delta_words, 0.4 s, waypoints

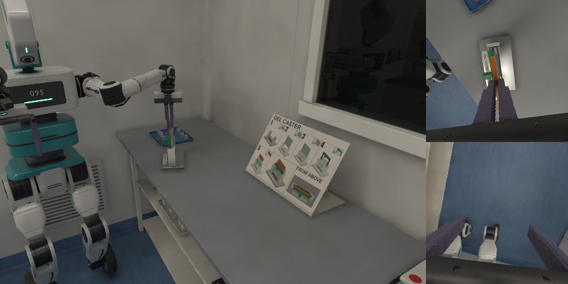R -639 418 880, 0 100 0, -78 0 -63, 128. L -211 489 1392, 0 100 0, 99 0 11, 7. Base. Camera 685, 0 38 92, 100 0 0

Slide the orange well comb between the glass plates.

R right 0 L right 5 down 17 away 1 close 7 B500500500
